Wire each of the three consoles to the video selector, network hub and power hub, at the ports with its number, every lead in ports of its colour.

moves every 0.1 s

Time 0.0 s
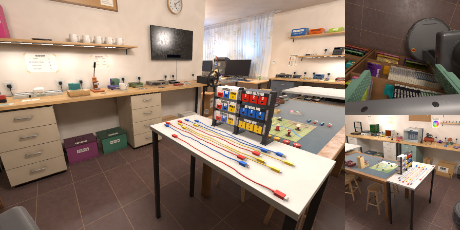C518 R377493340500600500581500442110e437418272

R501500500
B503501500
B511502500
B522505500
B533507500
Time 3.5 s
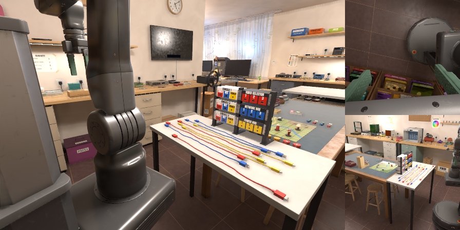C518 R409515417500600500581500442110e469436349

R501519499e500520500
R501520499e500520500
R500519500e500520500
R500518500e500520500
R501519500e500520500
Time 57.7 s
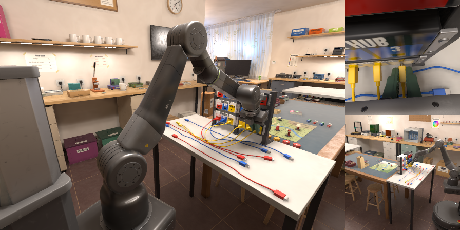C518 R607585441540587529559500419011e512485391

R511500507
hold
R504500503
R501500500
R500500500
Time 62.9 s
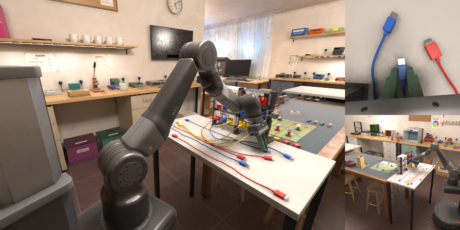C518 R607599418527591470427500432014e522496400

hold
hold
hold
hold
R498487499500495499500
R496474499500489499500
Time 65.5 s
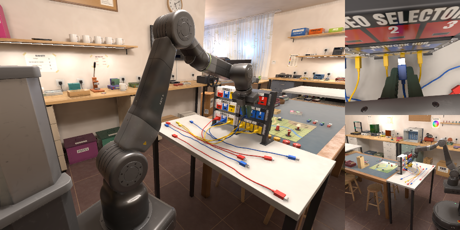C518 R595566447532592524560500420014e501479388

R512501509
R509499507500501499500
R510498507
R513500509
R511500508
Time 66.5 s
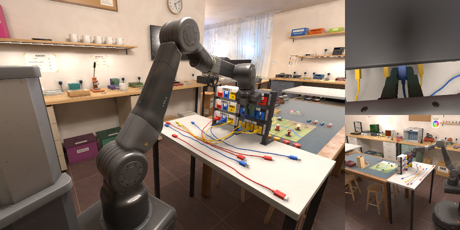C518 R600566450532592523559500419014e506482392

hold
R499499500500500500500
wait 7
R499499499500500500512
hold
hold
hold
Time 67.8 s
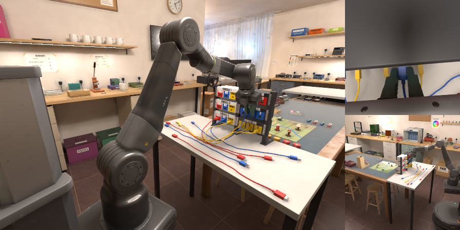C518 R600566450532592523559499419024e506482392

hold
R495494496501503499500
R489485490501509498500
R482481481501517498500
R477484473501524499500
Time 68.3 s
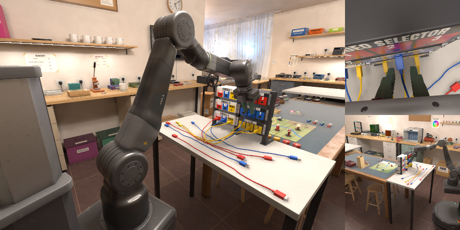C518 R596561446537591519547499412026e500478388

R475492468501528499500
R476501465500530498500
R478509464500530498500
R479515464500530498500
R480519465500530498500
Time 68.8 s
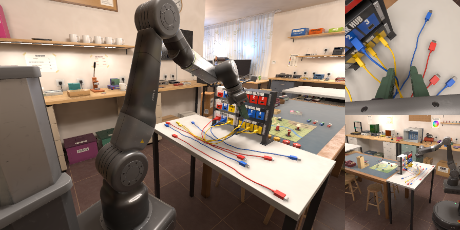C518 R583563427545589497493500400026e489472381

R481521467500530498500
R481523467500530498500
R481524468499530498500
R481525468499530498500
R481525469499530499500
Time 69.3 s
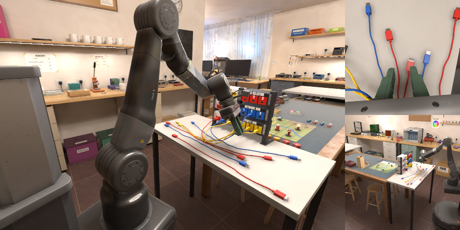C518 R573576409539587471440500420026e489472382

R483522472499526499500
R485518478499519499500
R489511486500511500500
R495504494500505500500
hold
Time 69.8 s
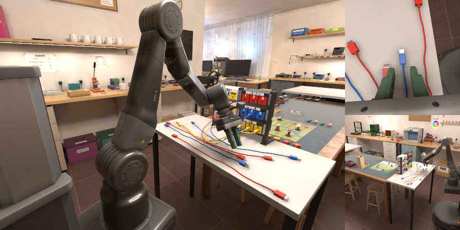C518 R566584399529587460418500442026e492474384

hold
R500501499
R504511494500499500500
R507522489500498500500
R509527487500498500500
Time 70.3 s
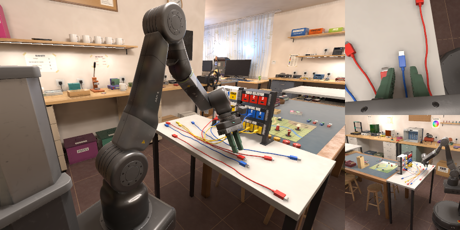C518 R568590397529587460419500441026e495475385

R508526487
R507520490500499500500
R504514493
R501506496
R500501499
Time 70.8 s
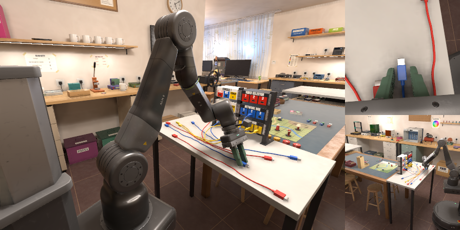C518 R571600392530587460420500440026e502479388

hold
hold
R499499500500500500474
hold
hold
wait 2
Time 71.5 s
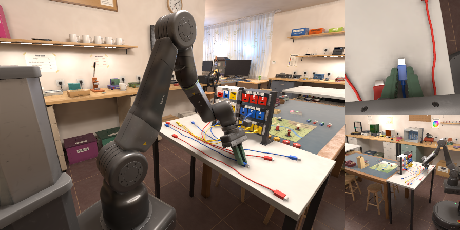C518 R571600392530587460420500440014e502479388

hold
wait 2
R499486503500494499500
R499472508500488499500
R500462516500480500500
R503459524500474500500
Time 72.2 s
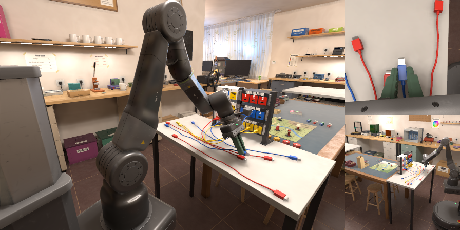C518 R572587397539587468436500423014e494474383

R505459532500471500500
R507461537500470500500
R509466542500471500500
R510470545500471500500
R511475548500470500500
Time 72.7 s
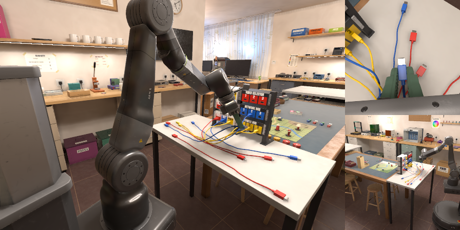C518 R577568420549587493487500401014e485470377

R512479549501470500500
R513485551501471500500
R513490551500471500500
R512498547500470499500
R511505539500471499500
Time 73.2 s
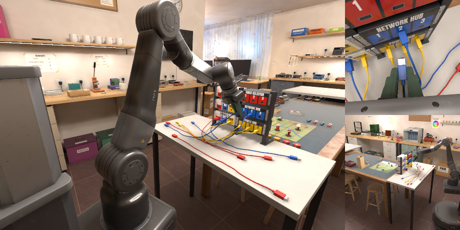C518 R584563447545587521543500410014e489473384

R509509528500477500500
R506510518500484500500
R503505508501492500500
hold
R499499499500500500500
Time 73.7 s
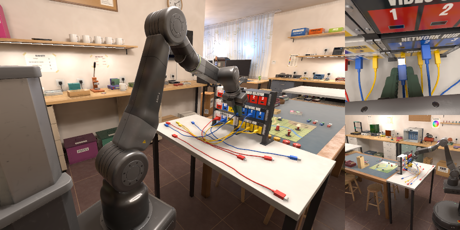C518 R587566454540587530560501420014e495476388

hold
R500500500
R505500503
R511500507
R511501508
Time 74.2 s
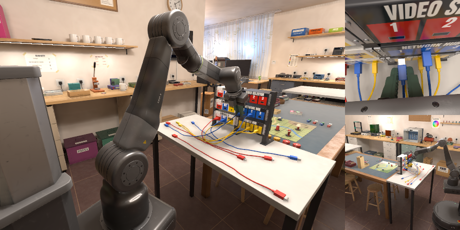C518 R590567457540587530560500420014e497478390

R509500506
R510498507
R513500510500500499500
R510500508
hold
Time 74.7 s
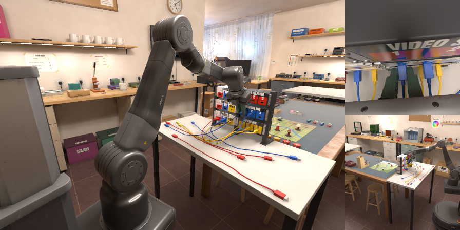C518 R594567459539587529559500420014e501481394

R503500502
R500500500
R499500499
hold
hold
R500500500500500500512
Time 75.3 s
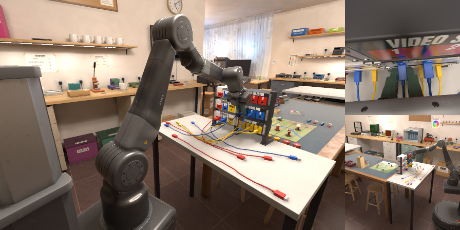C518 R594567459540587529559500420014e500480393

hold
hold
hold
R494493498500499500500
R486484497500497499500
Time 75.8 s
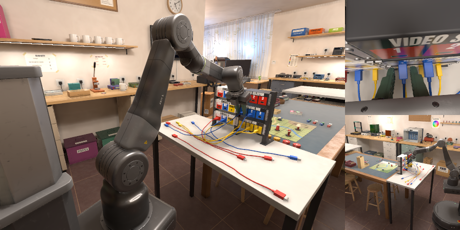C518 R592565459540587530560500420026e499480393

R475484504501490499500
R464494517502480499500
R456505530502474498500
R452513538502473498500
R452518541502473499500
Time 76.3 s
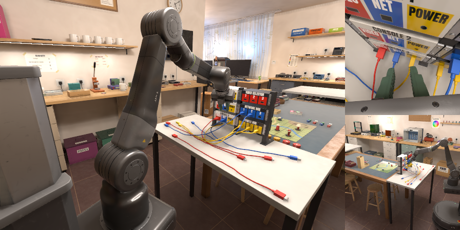C518 R571566473527584547587499451026e492476391

R453522541503473500500
R454523541503472500500
R454524540503472500500
R457524537503472500500
R463522531503472500500
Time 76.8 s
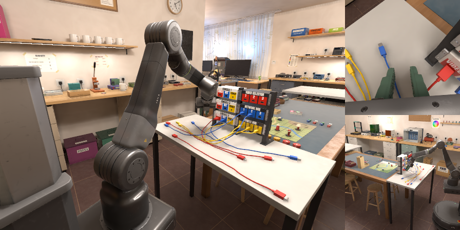C518 R546580495499582558600500502026e493481402

R470518524503476501500
R476514518502482501500
R484509511502489501500
hold
hold
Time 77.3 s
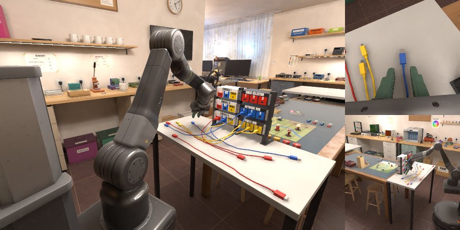C518 R538585502484580558597500526026e495486409

R500499499500500500500
hold
R498505504498500499500
R496515513495500498500
R494523519493499498500
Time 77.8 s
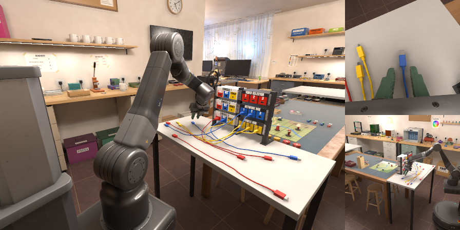C518 R536590506486583554597500526026e495489412

R494526520492499498500
R495523515494500498500
R497516510
R498509505
R499503502
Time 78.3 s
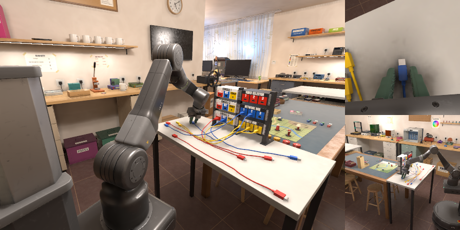C518 R535600513487587548596500526026e496496422

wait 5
R501499498
hold
hold
hold
R500499500500500500474
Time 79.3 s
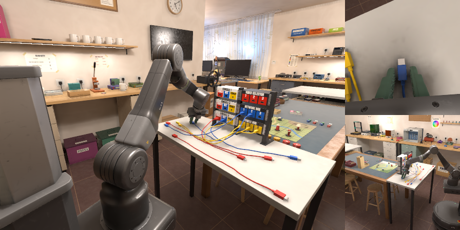C518 R535600513487587548596500526026e496496422

hold
hold
R499499499
hold
hold
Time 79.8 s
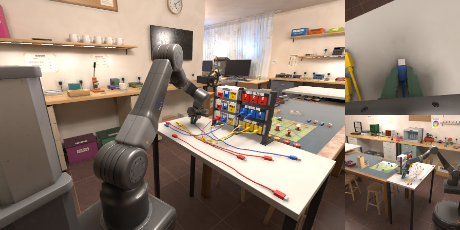C518 R535600513487587548596500526014e496496422

R500499499
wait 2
R502486495500505500500
R506473490500511500500
R510464483500518500500
R514463478500524500500
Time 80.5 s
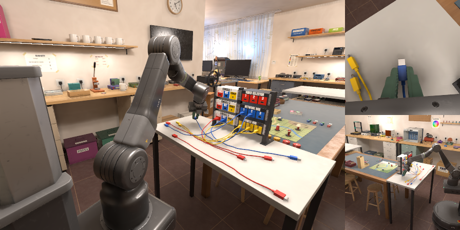C518 R538588507497587550600500506014e492490416

R518464473500526500500
R520467470500526500500
R523471468500526500500
R525473467500526500500
R528477466500527500500
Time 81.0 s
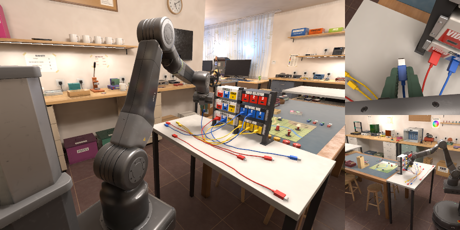C518 R551571490521587545590500457014e486479401

R531480466500527500500
R533486471500526500500
R533491477500525500500
R529497486500521499500
R522500493500514499500
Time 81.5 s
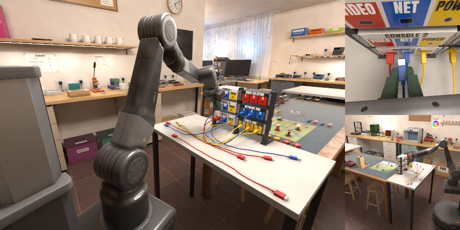C518 R568566478539587531563500422014e488478397

R511500497500507500500
hold
R499499500
hold
hold
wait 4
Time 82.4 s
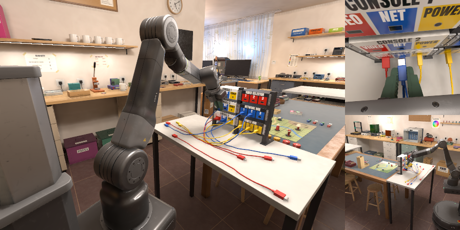C518 R570566478540587530560500420014e489478398

R504500504
R510500508500501499500
R511500508
R509499507500500500500
R510499508
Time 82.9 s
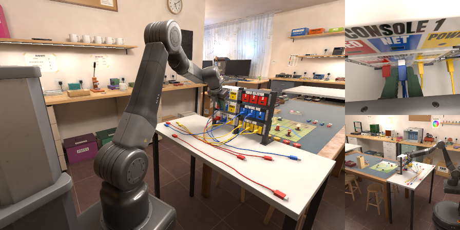C518 R575566482540587529559500419014e492481402

R513500510
R510500508
hold
R503500503
R500500500
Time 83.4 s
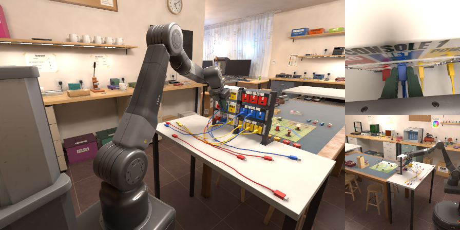C518 R576566483540587529559500419014e494483404

R499500500
hold
hold
R500499499500500500500
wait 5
R499499499
hold
R499499499500500500512
hold
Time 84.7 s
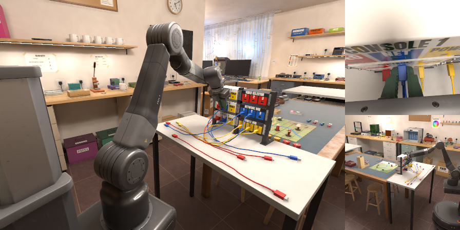C518 R576566483540587529559500419014e494482403

hold
hold
R499497498
R498487492501501500500
R498477484501505499500
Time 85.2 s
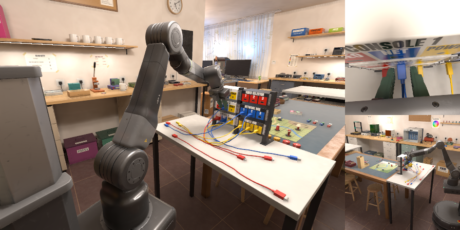C518 R576564482540587529558500419026e493481401

R501472471500512500500
R508474460500517500500
R517483450500519500500
R524493444500520500500
R530503443499520500500
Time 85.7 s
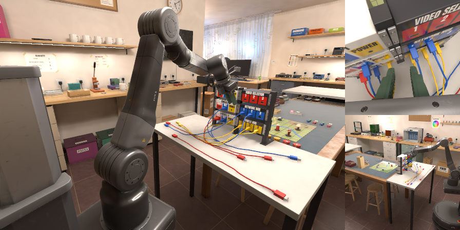C518 R582554459547587516531500405026e490475390

R532510445499520500500
R533517447500520500500
R534520449500520500500
R535524451500520500500
R535526454500519500500
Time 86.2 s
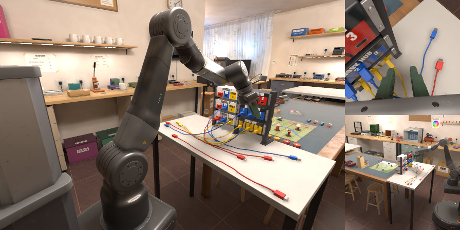C518 R601564430549587497493500400026e500478387

R535529457499519500500
R535531461499520499500
R531530467500520499500
R525525474500519500500
R519520482500514500500
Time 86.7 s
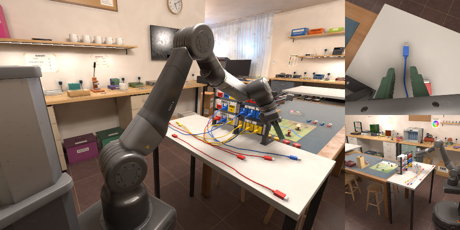C518 R619580410544587479457500410026e518488390

R514515489500509499500
R506507495500505499500
hold
R498499500
hold
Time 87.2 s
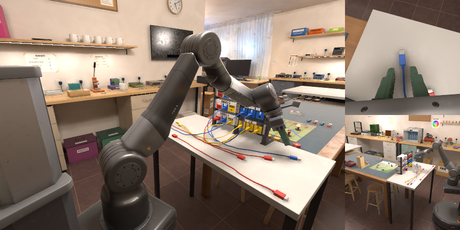C518 R623584407543587475449500414026e522492391

hold
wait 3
R504511497
R510523494
R513527493500501500500
R512525493
